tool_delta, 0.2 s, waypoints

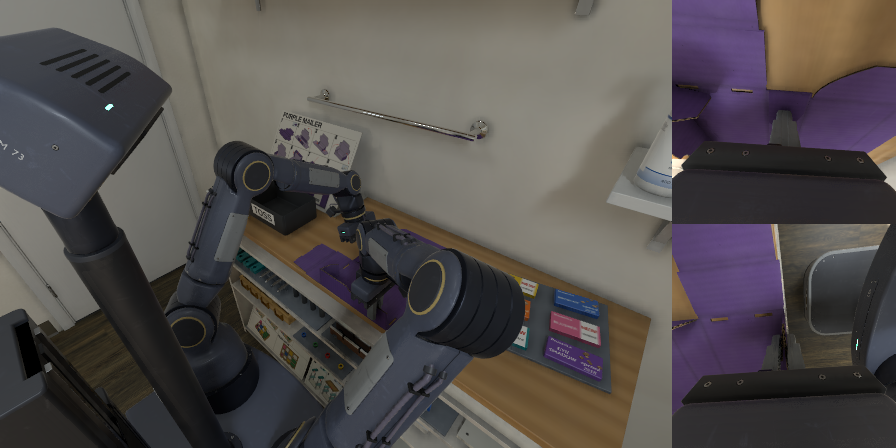R 70 621 515, 1 100 0, -71 1 -71, 9. L 70 632 726, 27 93 -27, 71 0 71, 0. Base. Camera 1433, -2 58 82, 100 3 0

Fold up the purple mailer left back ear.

R500501500499500500491 L501493446500502500500 B500500500
